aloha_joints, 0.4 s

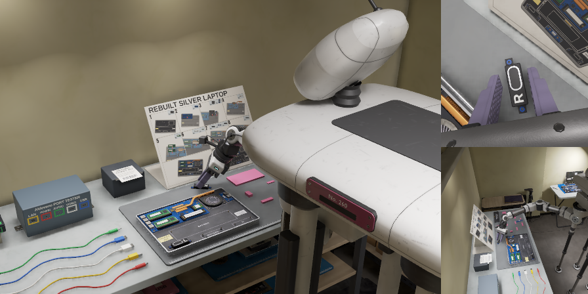R joints 58 86 -97 69 -67 56 -46, 903 -155 31, 38 42 -82, 74 -67 0, 32. Torso joints 664. Base. Camera -446 740 962, 73 -53 -44, -59 -81 0
[1.007, 1.498, -1.690, 1.197, -1.170, 0.970, -0.801, 0.29, 0.664, 0.000, 0.000, 0.000]

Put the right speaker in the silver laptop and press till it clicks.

[1.005, 1.496, -1.691, 1.196, -1.171, 0.969, -0.802, 0.00, 0.664, 0.000, 0.000, 0.000]
